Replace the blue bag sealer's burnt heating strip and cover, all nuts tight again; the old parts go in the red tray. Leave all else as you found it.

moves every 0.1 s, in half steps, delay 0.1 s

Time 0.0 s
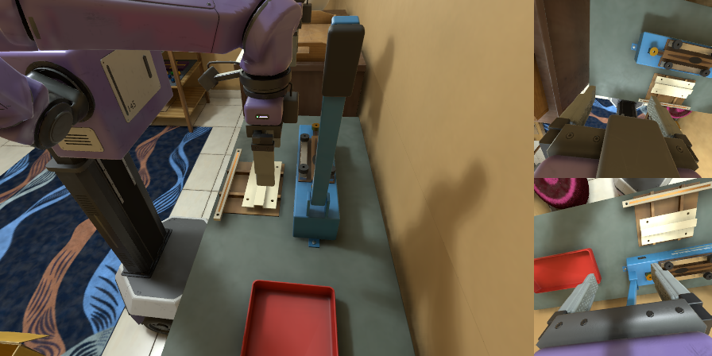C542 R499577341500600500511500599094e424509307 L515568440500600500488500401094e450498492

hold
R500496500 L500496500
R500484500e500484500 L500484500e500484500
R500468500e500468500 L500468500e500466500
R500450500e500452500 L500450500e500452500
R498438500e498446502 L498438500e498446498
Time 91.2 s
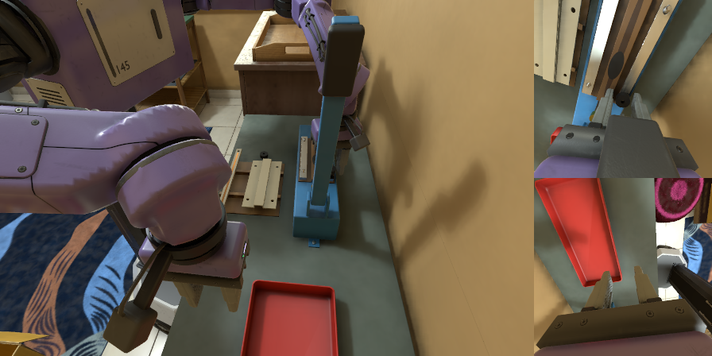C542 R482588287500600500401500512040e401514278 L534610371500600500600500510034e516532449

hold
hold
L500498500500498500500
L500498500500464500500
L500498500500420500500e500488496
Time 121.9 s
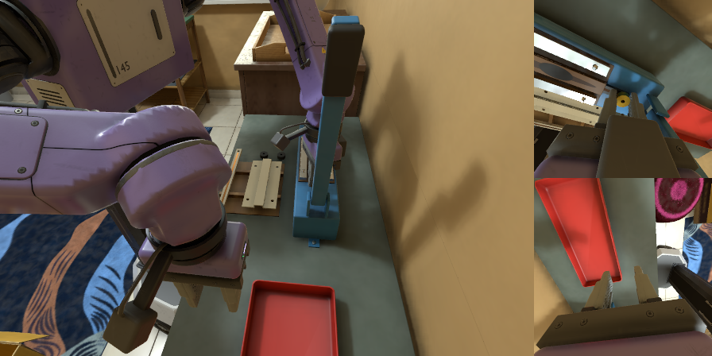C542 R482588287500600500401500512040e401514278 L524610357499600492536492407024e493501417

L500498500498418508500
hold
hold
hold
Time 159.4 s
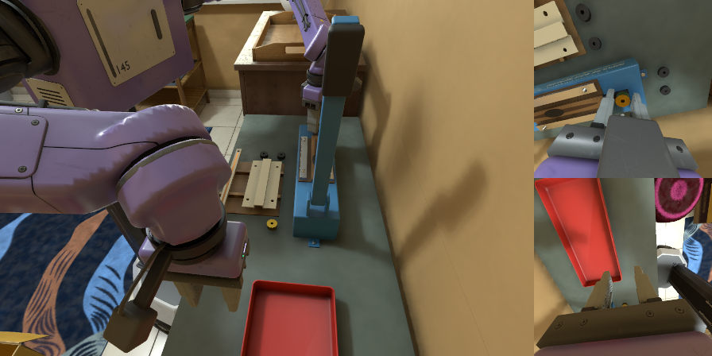C542 R482588287500600500401500512040e401514278 L531610419500600500570500571031e509525494

L500500500500544500500
L500500500500458500500e500498500
L500500500500396500500
L500500500500372500500
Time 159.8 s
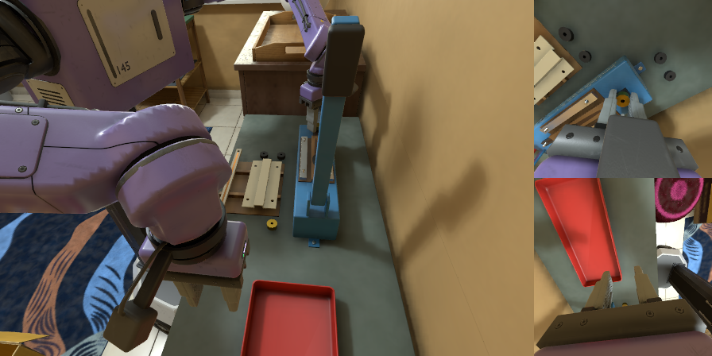C542 R482588287500600500401500512040e401514278 L532610419500600500568500573024e509525494

L500500500500368500500e502484495
L500500500500368500500
L500500500500368500500
L500500500500368500500e500482496
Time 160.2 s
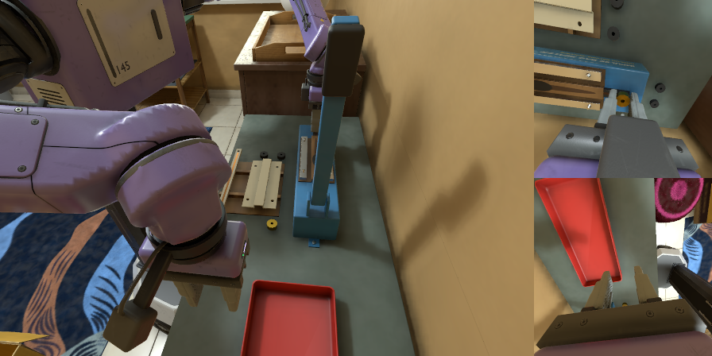C542 R482588287500600500401500512040e401514278 L532610419500600500495500600024e510521493

L500500500500368500500
L500500500500368500500e500484496
L500500500500366500500
L500500500500366500500e501482493
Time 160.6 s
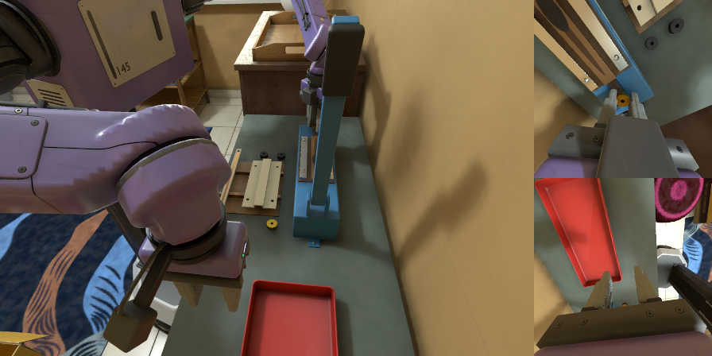C542 R482588287500600500401500512040e401514278 L532609419500600500424500565024e510518491

L500500500500368500500
L500500500500368500500e501484490
L500500500500368500500
L500500500500368500500
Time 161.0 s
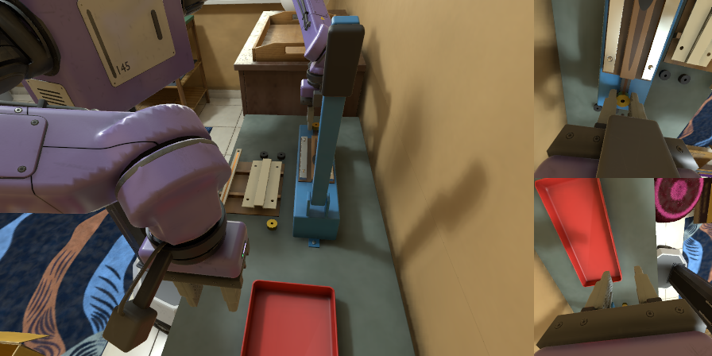C542 R482588287500600500401500512040e401514278 L531609419500600500400500490024e510515489

L500500500500368500500e499474487
L500500500500368500500
L500500500500368500500e498476485
L500500500500366500500
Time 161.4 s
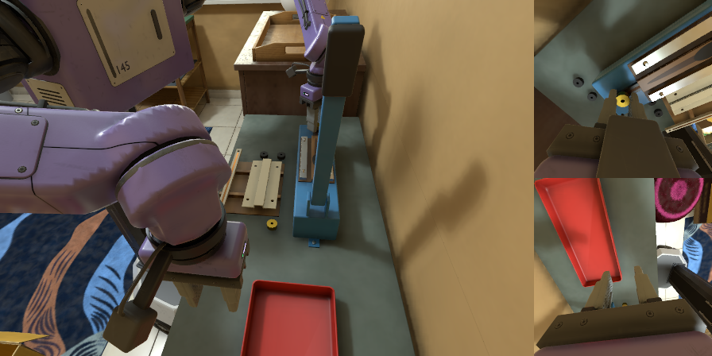C542 R482588287500600500401500512040e401514278 L531609419500600500438500422024e510510486

L500500500500366500500e498472480
L500500500500368500500
L500500500500368500500e496468477
L500500500500368500500
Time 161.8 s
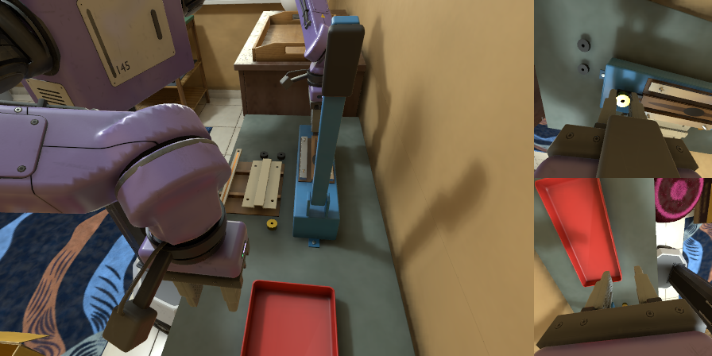C542 R482588287500600500401500512040e401514278 L531609419500600500514500401024e509504482

L500500500500368500500e493466472
L500500500500374500500
L500500500500412500500
hold
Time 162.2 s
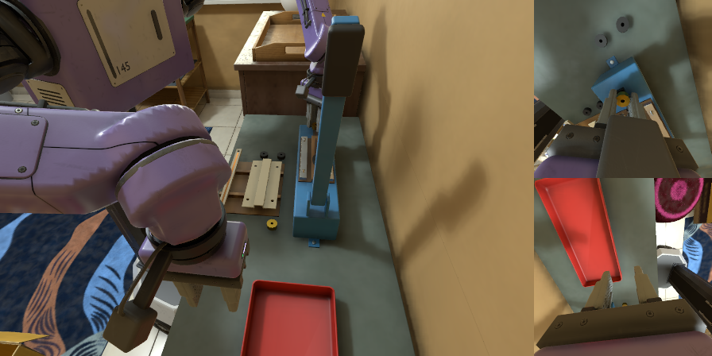C542 R482588287500600500401500512040e401514278 L531609419500600500577500436024e508499477

L500500500500486500500
hold
hold
L500500500500546500510e505518520
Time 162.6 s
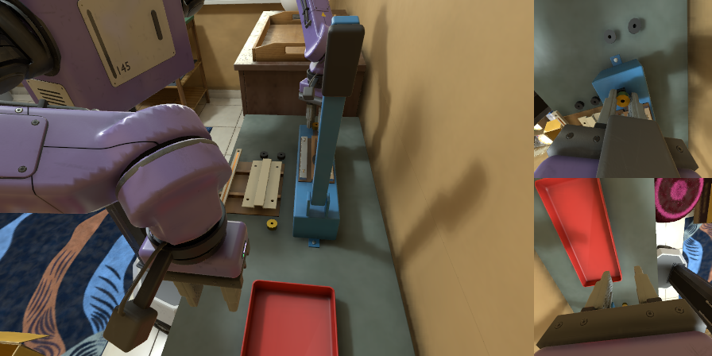C542 R482588287500600500401500512040e401514278 L531609419500600500581500441024e508498476

L500500500500590500508
L500500500500622500500e507538537
L501500502500630500500
L500500500500632500500e504536532
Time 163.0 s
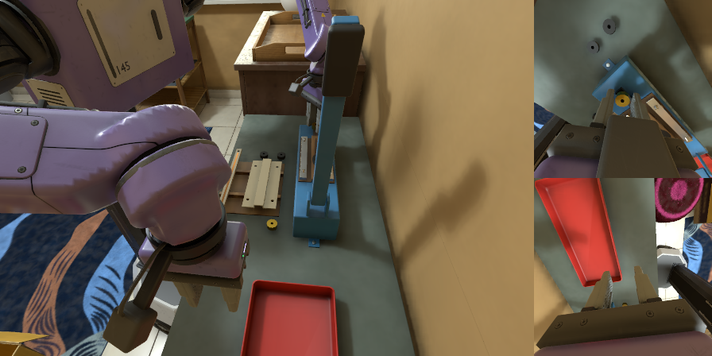C542 R482588287500600500401500512040e401514278 L531609419500600500531500405032e509503481

L500500500500632500500
L500500500500632500500e503532526
L500500500500632500500
L500500500500632500500e502534524
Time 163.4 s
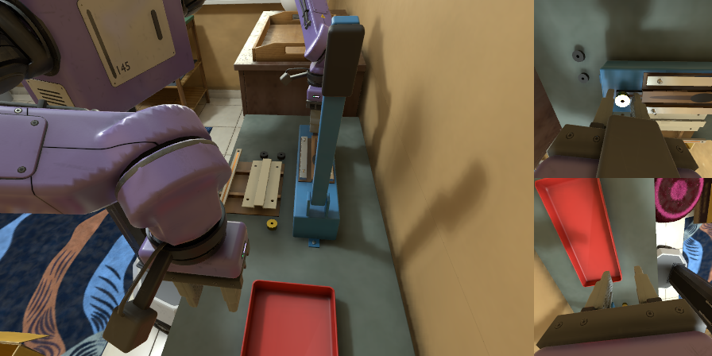C542 R482588287500600500401500512040e401514278 L531609418500600500453500412032e510509486

L500500500500632500500
L500500500500632500500
L500500500500632500500e500524516
L500500500500632500500
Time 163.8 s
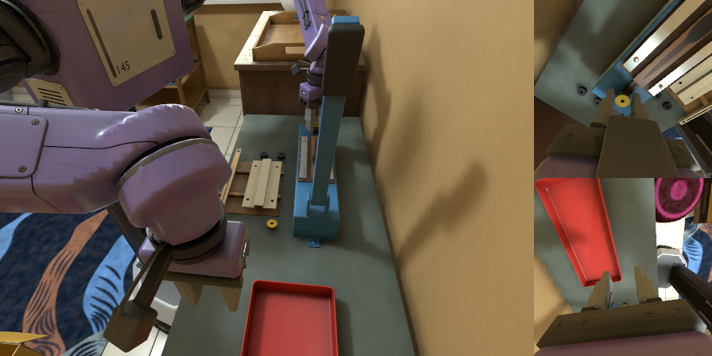C542 R482588287500600500401500512040e401514278 L532609418500600500404500473032e510514489

L498500501500632500500
L500500500500632500500e500526512
L500500500500632500500
L500500500500632500500
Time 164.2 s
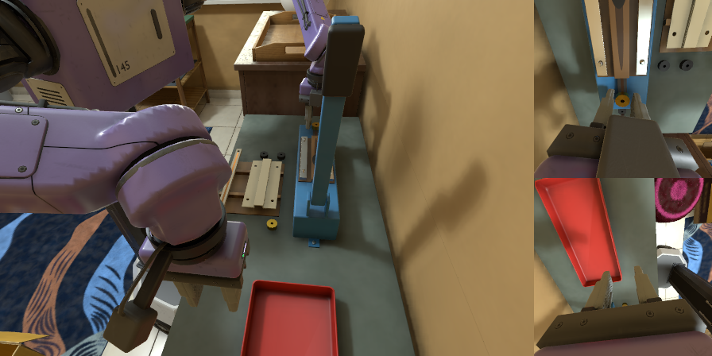C542 R482588287500600500401500512040e401514278 L531609419500600500414500551032e510518491

L500500500499634498500e499522510
L500500500500634500500
L498500501500632500500
L500500500500632500500e498516508
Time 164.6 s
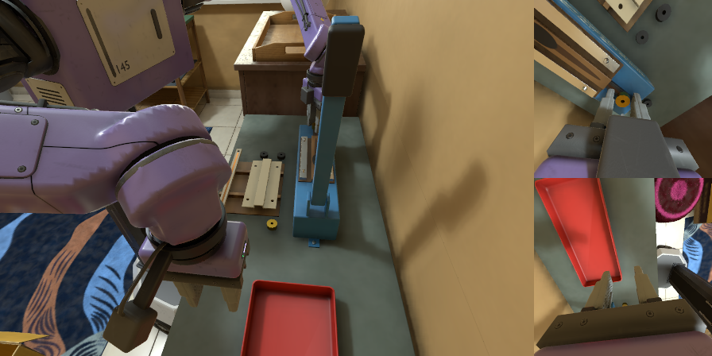C542 R482588287500600500401500512040e401514278 L531609419500600500478500598032e510521492

L500500500500632500500
L500500500500632500500e497522511
L500500500500632500500
L500500500500632500500
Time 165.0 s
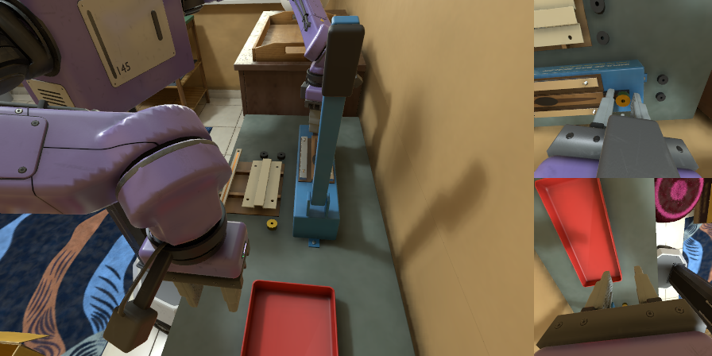C542 R482588287500600500401500512040e401514278 L531609418500600500555500584032e509524494

L500500500500618500487
L500498500500542500500e499506503
L500500500498458501500
L500500500498396501500
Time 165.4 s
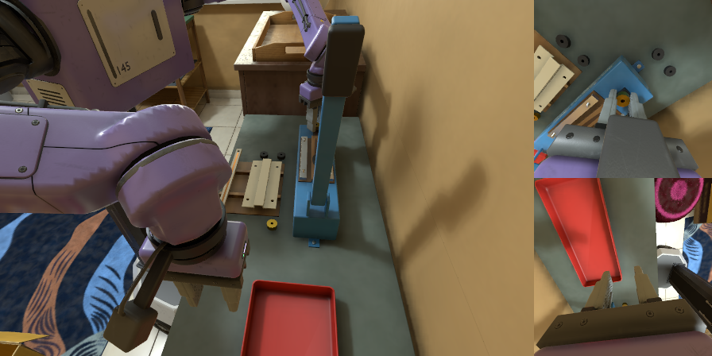C542 R482588287500600500401500512040e401514278 L532609419500600500580500559023e509525494

L500500500500372500500e501486497
L500500500500368500500
L500500500500368500500
L500498500500368500500e502486495
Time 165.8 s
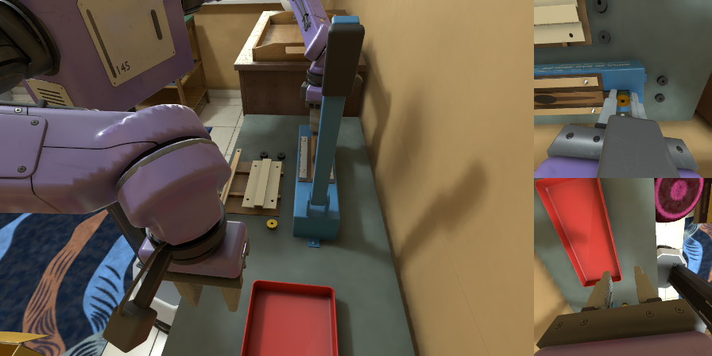C542 R482588287500600500401500512040e401514278 L532609419500600500515500599023e509522493

L500498500500368500500
L500498500500366500500
L500498500500366500500e501480490
L500498500500368500500
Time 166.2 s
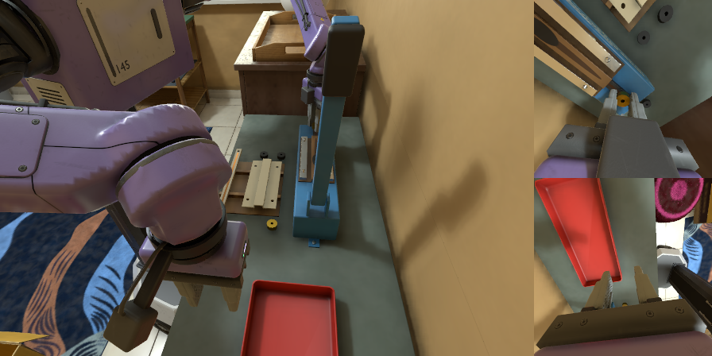C542 R482588287500600500401500512040e401514278 L532609419500600500439500579023e510519492

L500498500500368500500e501484493
L500498500500368500500
L500498500500368500500
L500498500500368500500e500478488
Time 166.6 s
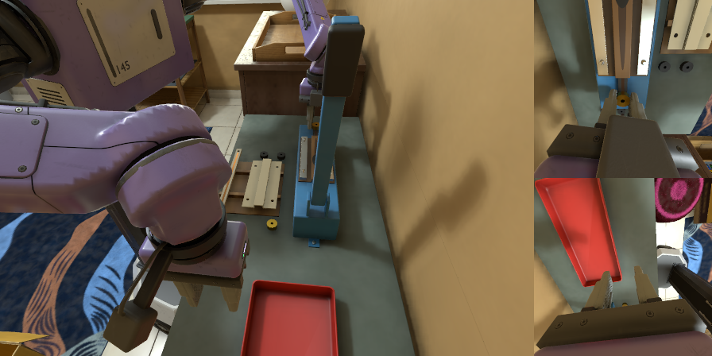C542 R482588287500600500401500512040e401514278 L531609419500600500401500511023e510516490

L500498500500368500500
L500498500500366500500
L500498500500368500500e498472485
L500498500500368500500
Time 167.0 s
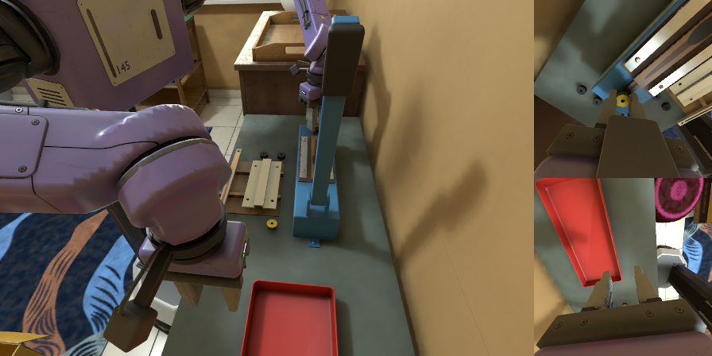C542 R482588287500600500401500512040e401514278 L531609419500600500424500435023e510511487

L500498500500368500500e498474485
L500498500500366500500
L500498500500366500500e496470481
L500498500500368500500
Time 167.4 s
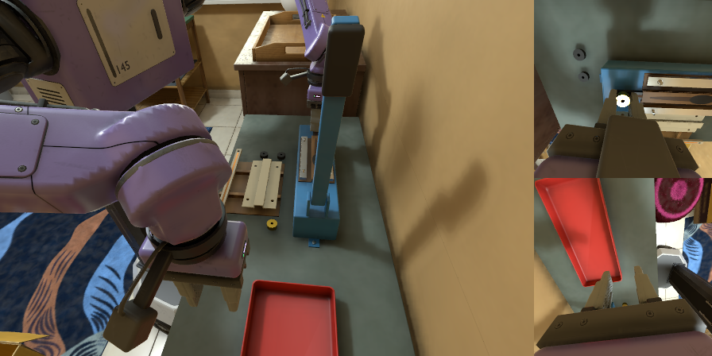C542 R482588287500600500401500512040e401514278 L531609419500600500494500400023e509506484

L500498500500368500500e495468475
L500498500500368500500
L500498500500376500500e493468472
L500496500499412498500
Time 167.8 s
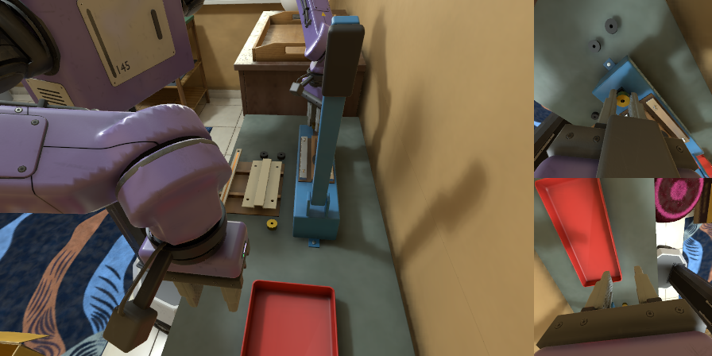C542 R482588287500600500401500512040e401514278 L531609419500600500567500426023e508500478

L500494500
L500492500
L501490502
hold
